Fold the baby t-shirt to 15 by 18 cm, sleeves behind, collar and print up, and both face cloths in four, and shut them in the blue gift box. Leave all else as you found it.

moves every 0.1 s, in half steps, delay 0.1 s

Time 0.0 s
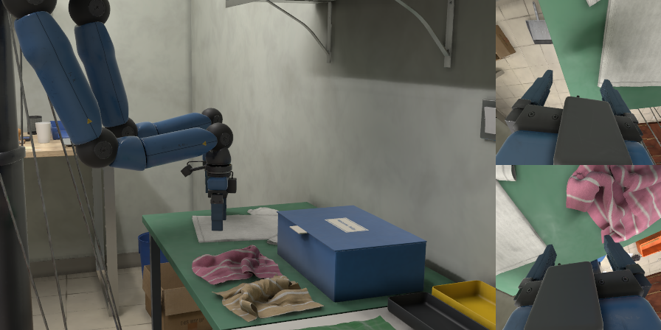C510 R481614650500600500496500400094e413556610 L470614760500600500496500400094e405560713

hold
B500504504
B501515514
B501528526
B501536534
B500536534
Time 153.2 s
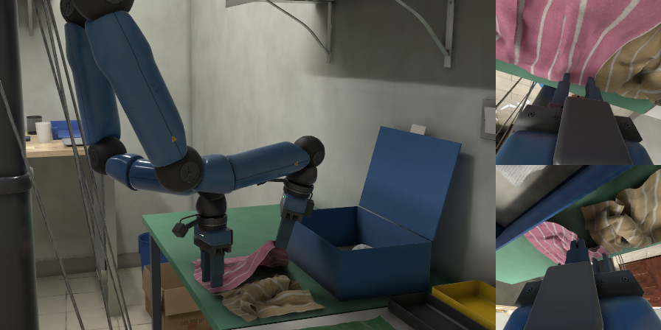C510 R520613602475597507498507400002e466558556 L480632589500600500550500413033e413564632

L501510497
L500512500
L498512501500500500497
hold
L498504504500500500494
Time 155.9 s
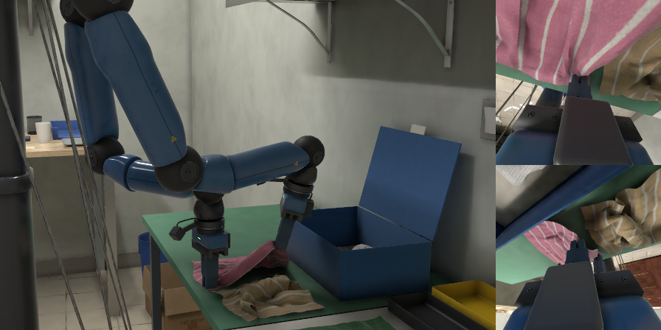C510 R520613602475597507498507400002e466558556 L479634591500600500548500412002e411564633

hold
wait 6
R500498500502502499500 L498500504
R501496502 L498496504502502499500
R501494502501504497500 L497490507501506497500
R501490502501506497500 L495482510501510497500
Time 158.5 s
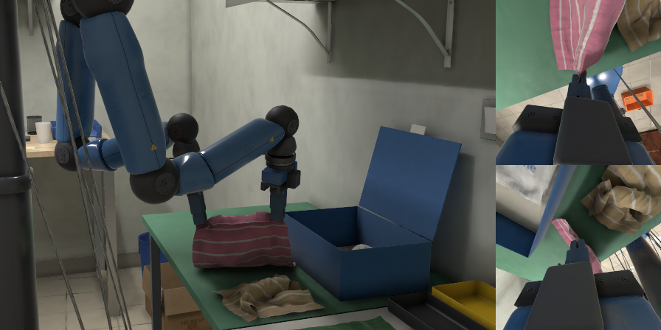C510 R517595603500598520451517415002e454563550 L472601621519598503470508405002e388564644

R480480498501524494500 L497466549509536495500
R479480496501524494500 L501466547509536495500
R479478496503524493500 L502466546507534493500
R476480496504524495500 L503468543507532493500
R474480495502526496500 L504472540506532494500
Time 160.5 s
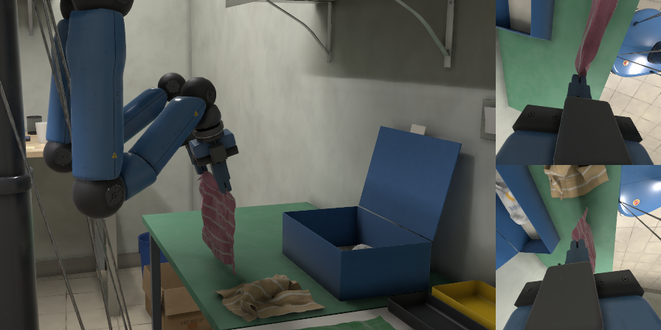C510 R488579599523594523408529473002e432565532 L471578649533594493411529464002e385564635

hold
hold
hold
hold
hold
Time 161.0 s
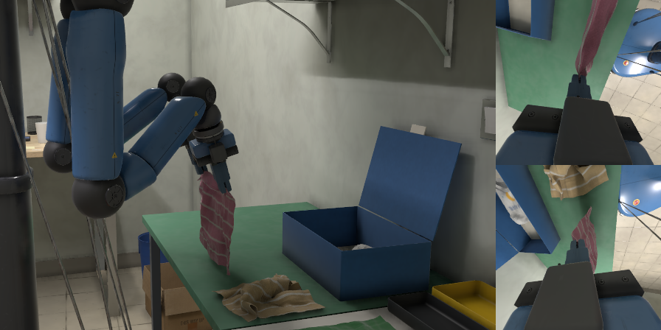C510 R488579599523594523408529473002e432565532 L471579649533594493411529464002e385564635

hold
hold
hold
hold
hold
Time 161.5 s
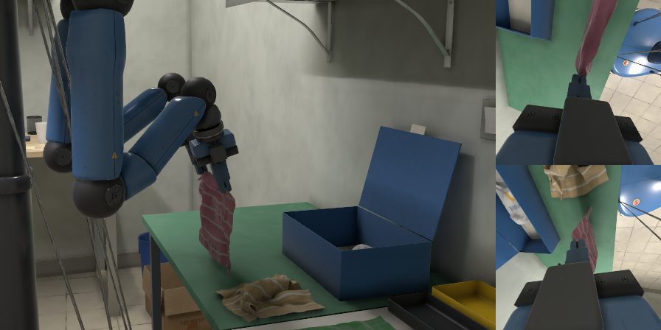C510 R488579599523594523408529473002e432565532 L471579649533594493411529464002e385564635

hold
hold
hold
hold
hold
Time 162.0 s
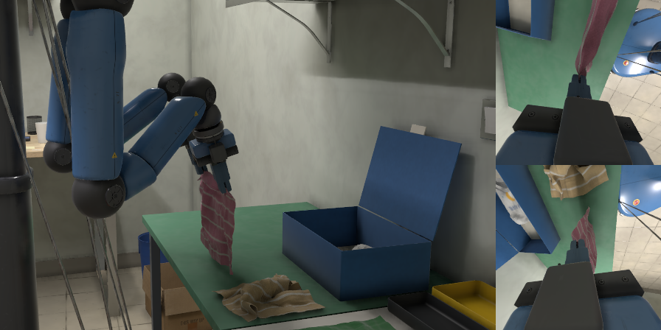C510 R488579599523594523408529473002e432565532 L471579649533594493411529464002e385564635

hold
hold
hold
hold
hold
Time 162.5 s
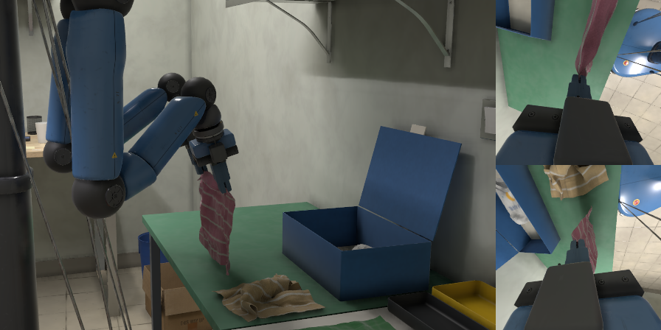C510 R488579599523594523408529473002e432565532 L471579649533594493411529464002e385564635

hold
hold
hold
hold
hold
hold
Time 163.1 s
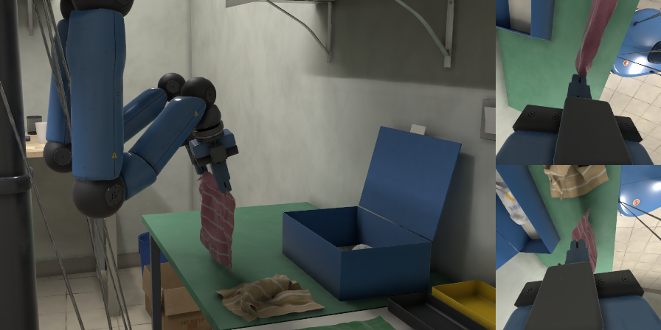C510 R488579599523594523408529473002e432565532 L471579649533594493411529464002e385564635

R504502500 L501502502
R507506500 L504504502
R513510502498500501500 L510510505501500502500
R518514503 L516514507502500503500
R522518505498500501500 L521518508
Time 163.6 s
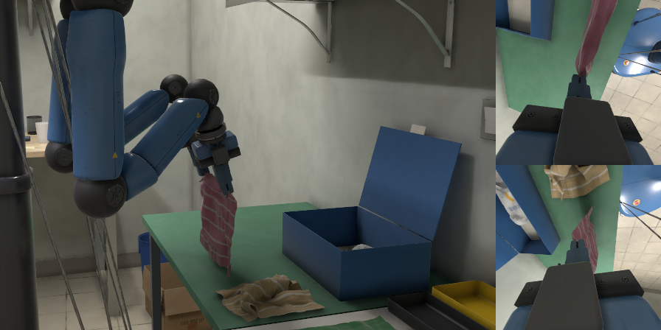C510 R490580600523595523408529473002e432565534 L473580650532595494411528465002e387564636

R528524507497498502500 L525522510502498503500
R530526507496498505500 L528526511503500505500
R531528509 L529528513503500505500
R531530509495500503500 L529530513501500506500
R531530509495500503500 L528530511501500506500
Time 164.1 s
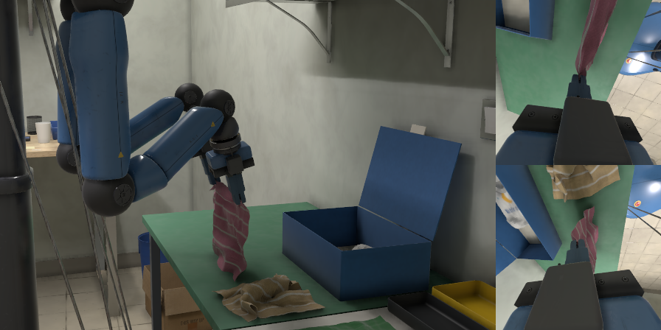C510 R497588603520596520407525472002e436565538 L481588652528596495409524466002e394565638

R530530507496498505500 L528530511501500506500
R530530507496498505500 L530530510501498506500
R530530507496500505500 L528530511501498506500
R532530506496500505500 L528530511503500505500
R530530507 L528530511503500505500
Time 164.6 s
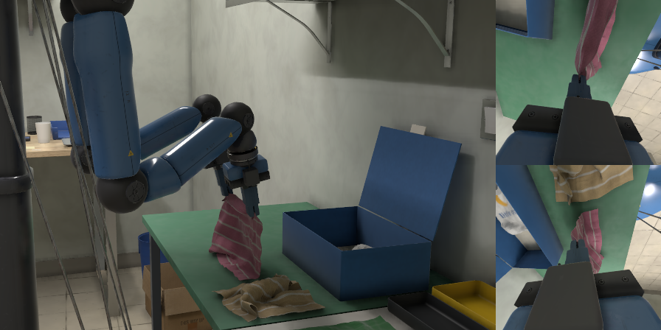C510 R505596605515597518406519471002e442565543 L489596655523597495408520466002e402565640

R531530509495498503500 L528530511501500506500
R530530507495498503500 L528528511501500506500
R533528508496500505500 L528530511501500506500
R532530506496500505500 L530530510501500506500
R532530506495498503500 L531528512501500506500
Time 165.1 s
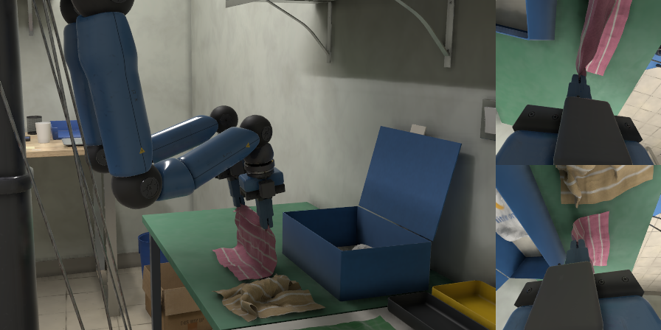C510 R513604608511598514406515470002e448564548 L497604658517598496407515467002e411565642

R533528508495498503500 L529528513
R531528509496500505500 L529528513500498504500
R530526507496500505500 L528526511501498506500
R529524505 L525526510501500506500
R524522504497498502500 L521522508
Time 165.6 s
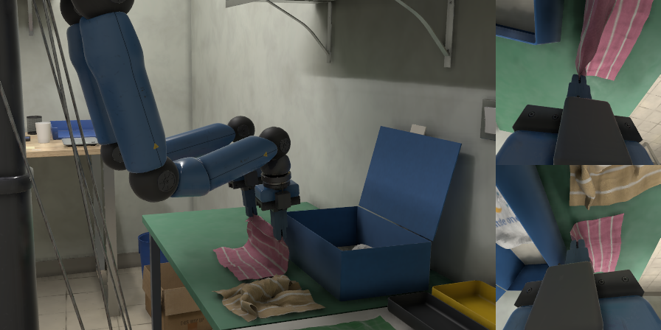C510 R521611611507599511406511469002e455562554 L504611661512599496406510467002e420563644

R520516502 L518516506502500503500
R513510499497500502500 L509510504
R509506499 L507506503
hold
hold
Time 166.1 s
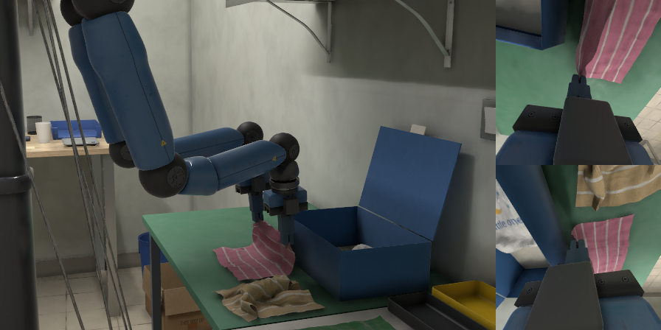C510 R524614612506599510405509469002e459560556 L508614662511599496406509468002e424562645

hold
R500502496 L497500499
R497502495499500498500 L492502498
R490502495500500496500 L486502497503498498500
R484504493500500496500 L482502494504498495500
R480504491500500493500 L480504494504500495500
R476508491500498493500 L474508492506500494500
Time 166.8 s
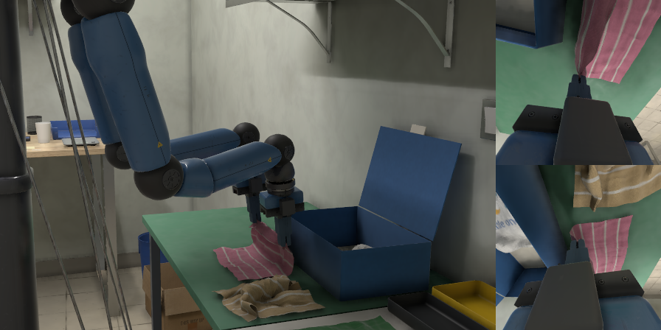C510 R522615611509599511406512469002e454562553 L505614661513599498406512467002e419563644

R476510491500498493500 L472510493505498492500
R476510491500500493500 L475510494505498492500
R476512491499500494500 L475512494
R476514491 L475514494503500498500
R479518492498500497500 L477518493503500498500
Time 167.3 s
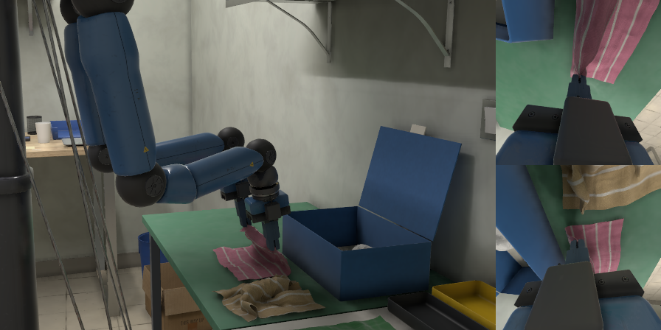C510 R515617609516598511407518469002e447564548 L498617659518598501407518468002e408565641

R479518492500500496500 L478518495503498498500
R479520492 L479518496503498498500
R480520494499500498500 L481520495
R481522493494500501500 L481522495502500503500
R482524494493500504500 L482522497502500508500
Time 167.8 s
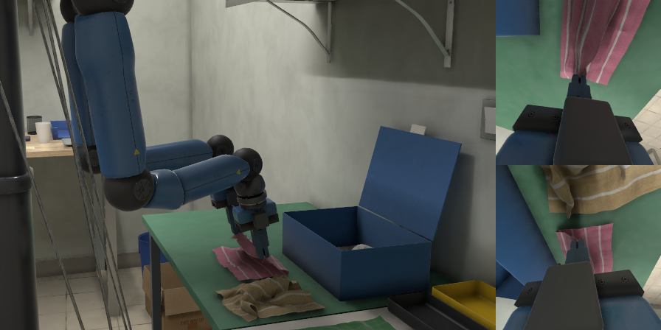C510 R509622608518598510407520469002e442565545 L492622658520598503407520468002e402565640

R485524495493498507500 L483524499501500509500
R485526495492498510500 L485526498500500512500
R488526496493500511500 L486526497500500512500
R490524495495500510500 L489524497498500513500
R494522494495500510500 L494520499497498511500
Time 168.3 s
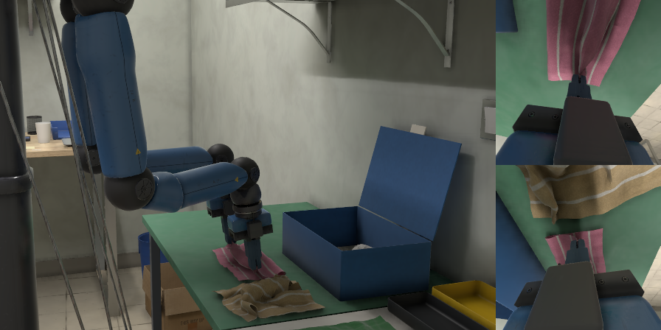C510 R505629607510599504406511468002e444564546 L488629657510599503406511468002e404565640

R498518497495500510500 L496518498497498511500
R499514498496498509500 L496514500498500508500
R499510498 L498508501
hold
L497500499501500502500
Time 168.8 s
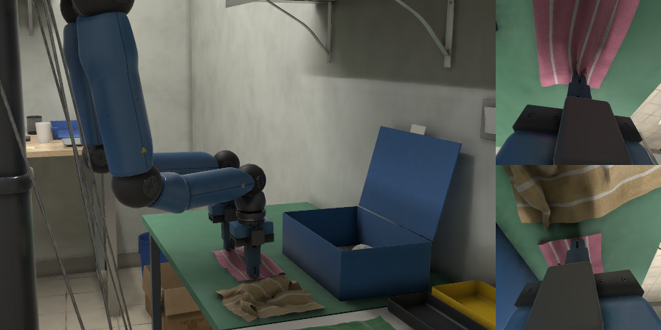C510 R504633607504600502406504467002e446564549 L488633657504600501405504468002e407565641

hold
L500500500
R501500497498500501510 L500500500500500500510
R496502498498500501507 L497500499500500500507
R492502495500500500514 L493502500500500500514
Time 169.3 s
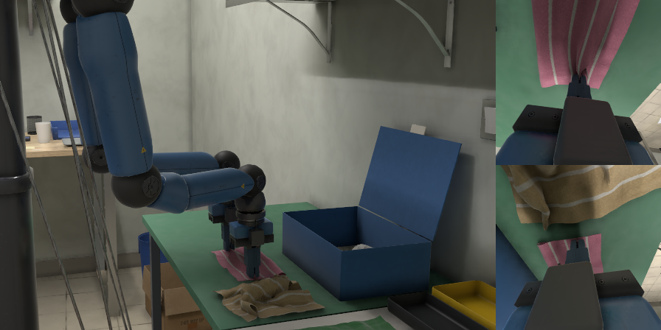C510 R504633606503600502406504467002e446564549 L488633656503600501405504468002e407565641

R490502495 L490502499
R488500496500500500515 L491500496500500500522
R489500497 L492500495
R492500498500500500508 L493500497500500500524
R494500499 L493500497
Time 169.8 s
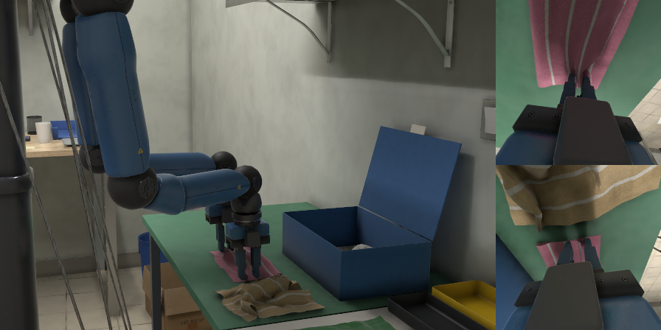C510 R501633605504600502406504467031e444564547 L485633656503600501405503468029e405565640

R493500497500500500508 L492500498500500500508
R491500496 L492500498
R491500496 L492498498
hold
R498498501 L499498498
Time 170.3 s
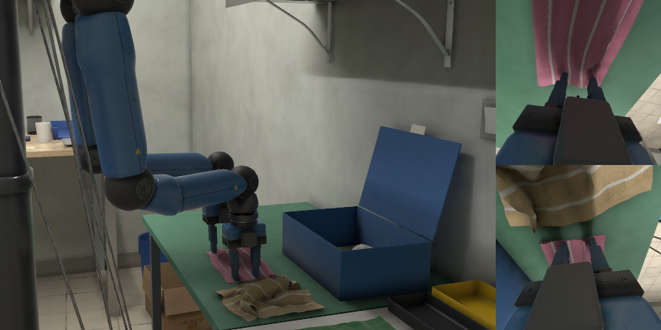C510 R499633605504600502406504467040e443565545 L483633655503600501405504468040e403565640

R500488500 L500490500
R500476500 L500478500
R500468500 L500468500
R500466500 L499464498
R500468500 L499468498
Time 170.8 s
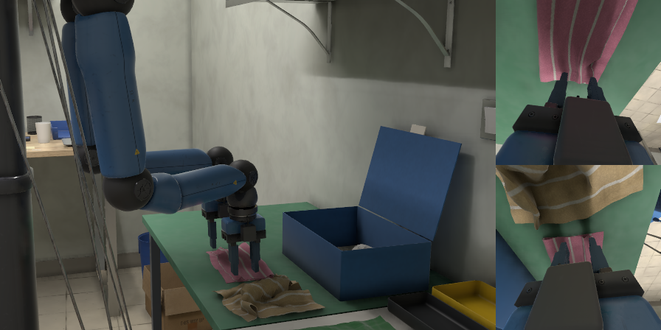C510 R499628605504600502406504467040e443565545 L483628655503600501405504468040e403565640

R500474500 L500474500
R500486500 L501486502
hold
R500498500 L500500500
hold
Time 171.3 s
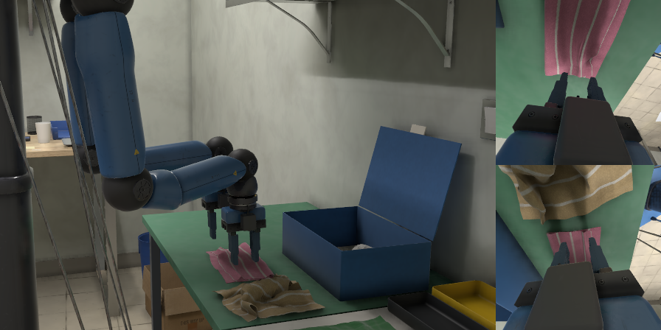C510 R499623605504600502406504467040e443565545 L483623655503600501405504468040e403565640

R500500500500500500496 L499500498500500500497
R498506501498500501500 L501504497
R496510500499500503490 L502510496499500503492
R494516501499500503500 L502516496498500504500
R494522501498500504493 L502520496498500504496
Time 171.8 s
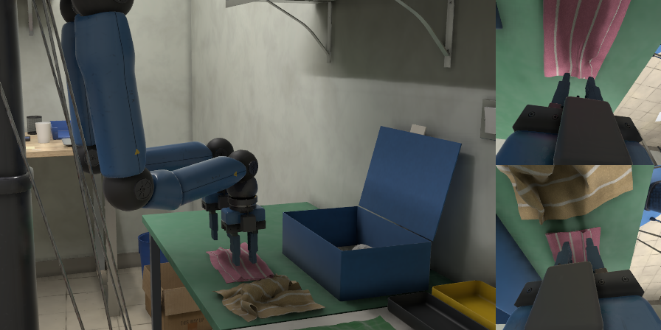C510 R498625605502600501405503467030e443565545 L484625655502600501405502468032e404565640

R494522501499500506500 L502522496499500506500
R494522501499500506500 L502524496499500506500
R496524500 L501524497
R497522499 L500522500
R500518500 L500518500
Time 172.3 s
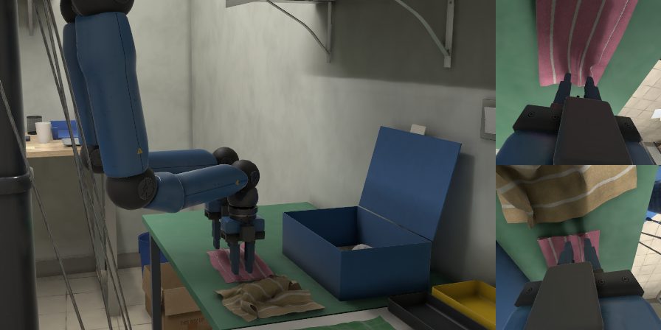C510 R497631605499600499405499467023e444564547 L484631654498600500405498468028e407565641

R500512500500500500503 L500512500
R499506498 L497506499
R496502498500500500507 L497502499500500500505
R494502499 L496500498
R494502499500500500508 L494500499498500501508
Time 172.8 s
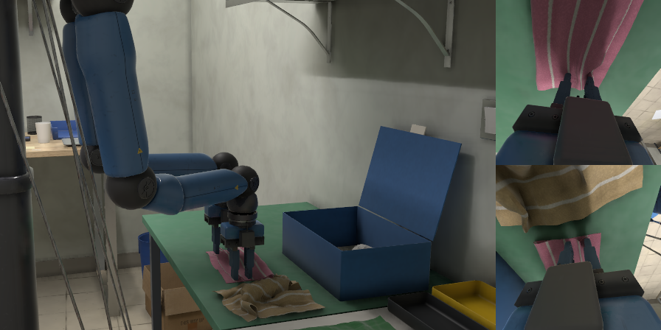C510 R497634605499600499405499467030e444564547 L484634654499600500405499468028e406565640

R496502498 L494502499
R495502496500500500504 L497502499500500500512
R493502497 L497500499
R494502499 L497502499
R496502498 L497502499
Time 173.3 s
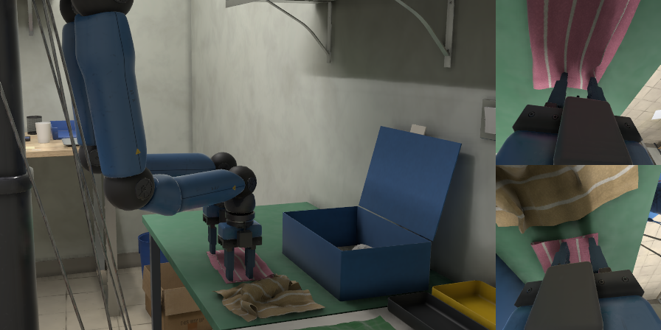C510 R495634605499600500405499467039e443565546 L483633653499600499405499468040e405565640

hold
hold
R499494498 L499496498
R499486498 L499488498
R500472500 L500482500500496500500
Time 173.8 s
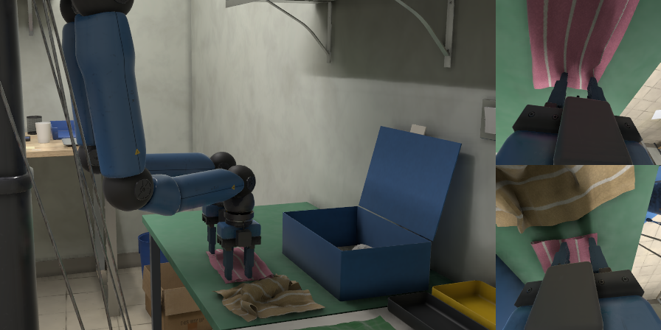C510 R495632604499600500405499467039e443565545 L482632653498600499405498468040e405565640

R502458499 L500480500500492500500
R508450490503500498500 L502482496500482500500
R516450476504500495500 L505486492500472500500
R525452464504500495500 L509486488500466500500
R531452455502500496497 L510488482500464500500
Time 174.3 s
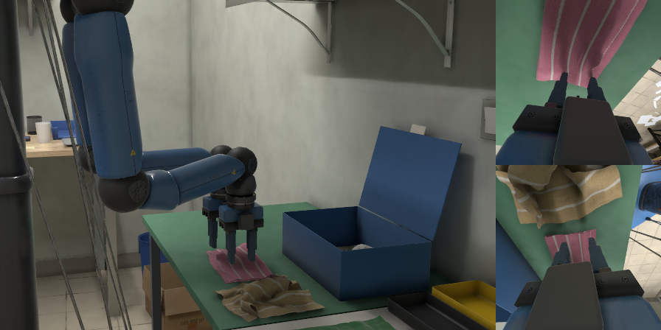C510 R498619600502600502405502467039e441565542 L483628652499600499414499449040e405565640

R536454447502500496500 L512490478502464499500
R539458441503500493500 L515492474502464499500
R540462443503500493500 L515492474500464500500
R539462445501500494500 L515494474500464500500
R537462446501500494500 L515496474500464500500
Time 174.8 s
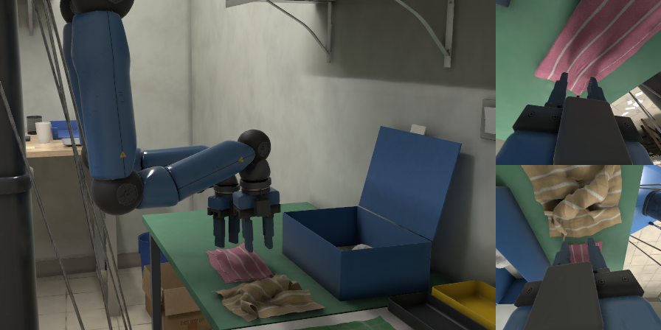C510 R509608584507600506406508468036e439565539 L487626645499600500437500423040e408565640

R537464449503500493500 L513498475500464500500
R538466451502500492500 L512498478500464500500
R538468451502500492497 L512498481501464497500
R538468451502500492500 L510502482499464498500
R538470451502500492500 L508504483500464500500
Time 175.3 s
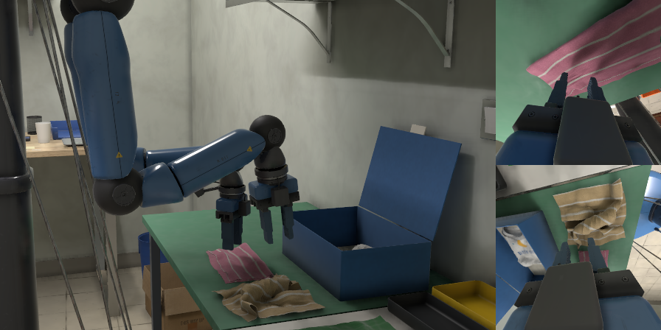C510 R520598570514599509407516468036e440565539 L491626639500600500467500405040e411565640

R535474455503502493500 L508504483500464500500
R530480461501502494500 L508504483500464500500
R519486474500500496500 L508506483500464500500
R512492485501500497500 L508508483500464500500
R506496494 L508510486500464500500
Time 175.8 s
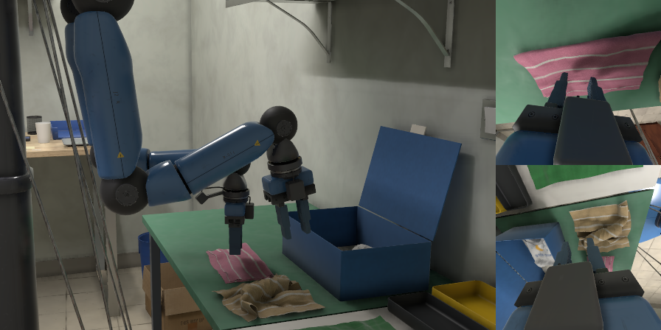C510 R526593561518598510407520469033e443565539 L493627634500600500502500400040e414564639

L507510489500468500500
L505508490500474500500
L504508491500480500500
L501506494499486498500
L501502497499492498500
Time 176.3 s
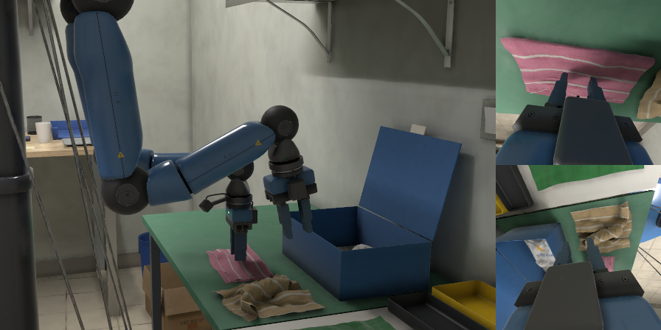C510 R527593561518598510407521469033e443565539 L495630632500600500525500403040e415564638

L500500500500496500500
hold
L500500500
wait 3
L500504500
L500508500
